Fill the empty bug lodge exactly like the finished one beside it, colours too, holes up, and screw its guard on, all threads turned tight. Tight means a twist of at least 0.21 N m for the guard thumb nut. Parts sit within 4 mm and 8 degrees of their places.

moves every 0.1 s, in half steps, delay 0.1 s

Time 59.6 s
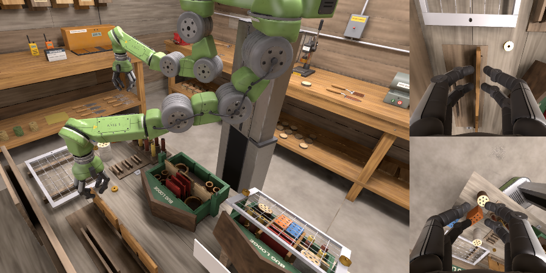C535 R402629540501600500599499486025t518479646i518521647m482521647r482480647e471583509 L411666394501600500569500572018t518518646i518484646m482484645r482516645e485587405

L503500500r500502501
hold
hold
hold
hold
L504512499
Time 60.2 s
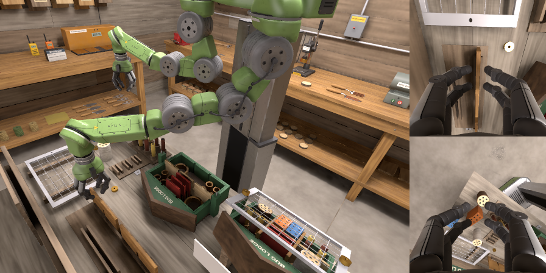C535 R402629540501600500599499487025t518479646i518521647m482521647r482480647e471583509 L410667394500600500569500573021t518519646i518481646m482482646r482519647e485587405

L504524499
L503530500
L501528499
L504518499
L503506500501500501500
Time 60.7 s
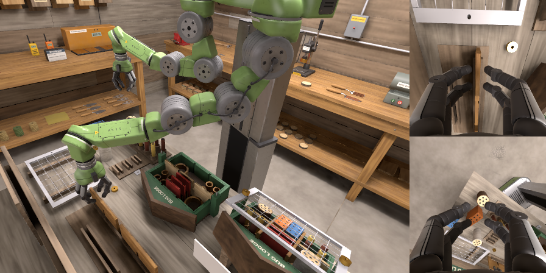C535 R402629540501600500599499486025t518479646i518521647m482521647r482480647e471584509 L411673394500600500569500573021t518519646i518481646m482482646r482519647e484588405

hold
Lt500498500i500502500m500502500r500497500
Lt500495500i500504500m500504500r500495500
Lr500495500
Lt500495500i500504500m500504500r500495500
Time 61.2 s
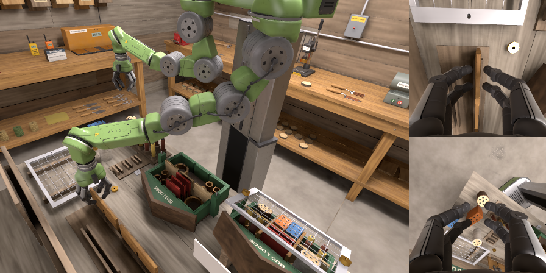C535 R402629540501600500599499486025t518479646i518521647m482521647r482480647e471583509 L411674394500600500569500573018t518517646i518483646m482483646r482517647e484589405

Lt500495500i500504500m500504500r500495500
Lt500495500i500504500m500504500r500495500
Lt500495500i500504500m500504500r500495500
Lt500501500i500502500m500499500r500494500
Lt500491495i500513494m500513494r500486493
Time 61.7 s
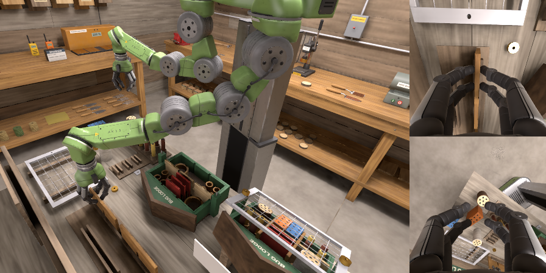C535 R402629540501600500599499487025t518479646i518521647m482521647r482480647e471583509 L410674394500600500569500573007t518510647i518487647m482488647r482510647e484589405

Lt500481490i500527485m500527485r500474484
Lt500475485i500536477m500537477r500464475
Lm500535478r500466476
hold
hold
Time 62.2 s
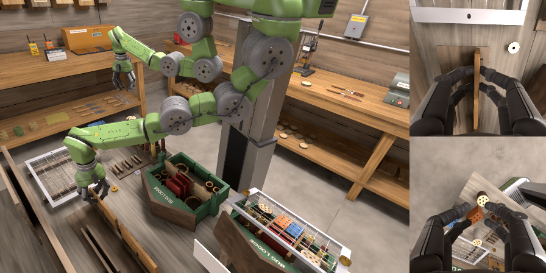C535 R402629540501600500599499487025t518479646i518521647m482521647r482480647e471583509 L410674394500600500569500573002t518508645i518489646m482489645r482508646e484589405

L504482499r500466477
L504466499500502500500
L501444499500506500500e506488500
L503428500499512499500e504486502
L501412499499524499500
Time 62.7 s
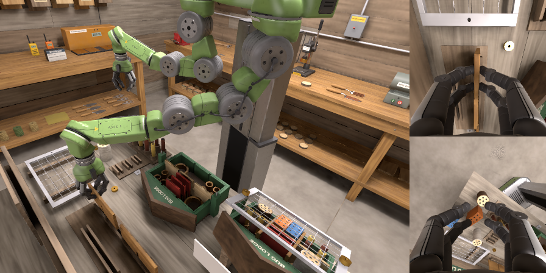C535 R402629540501600500599499487025t518479646i518521647m482521647r482480647e471583509 L410665394500600500571500570002t518508645i518489646m482489645r482508646e486588405

L506406500500534497500
L514404506500538497500
L529412514499538499500
L553438528499540499500
L575464540499540499500
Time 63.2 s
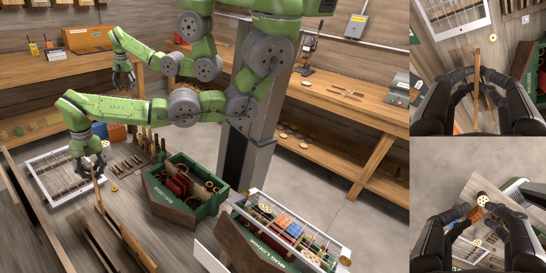C535 R402629540501600500599499487025t518479646i518521647m482521647r482480647e471583509 L414642396500600499589501545002t518508645i518489646m482489645r482508646e490582407

L587486547497538497500
L590494550497538497500
L589500549499540496500e576524520
L587502547500540497500e576524517
L587502547500540497500e579520514
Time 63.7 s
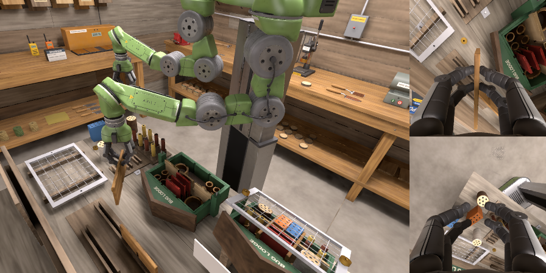C535 R403629540501600500599499486025t518479646i518521647m482521647r482480647e471583509 L436639409500600497599501510002t518508645i518489646m482489645r482508646e511588413

Re500498500 L590500547499538499500e579526512
L590502547499538499500e577524510
L590502547497540497500e575520504
Re499502501 L589502549499540499500e572520501
L589502549499538499500e574514494
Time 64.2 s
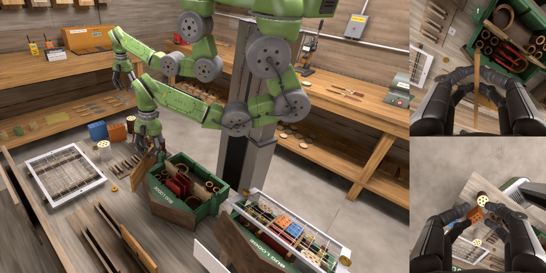C535 R403629540501600500599499487025t518479646i518521647m482521647r482480647e471583509 L459639422498600495597501475002t518508645i518489646m482489645r482508646e533594415

L589502549499538499500e573504490
L590502547499540499500e569500483
L590502547500540497500e565500476
Re500500500 L589504546500538497500e558502471
Re500496500 L579520541499532499500e548512466
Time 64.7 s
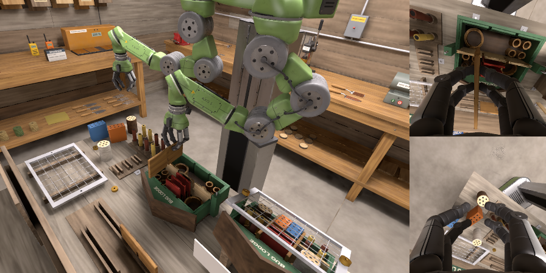C535 R402629540501600500599499487025t518479646i518521647m482521647r482480647e471584509 L482639434496600495582500442002t518508645i518489646m482489645r482508646e552596412

Re501496499 L564538534500524500500e534524469
L539542521501514499500e519524480
Re500502500 L517534509e509518492
L506520500
hold
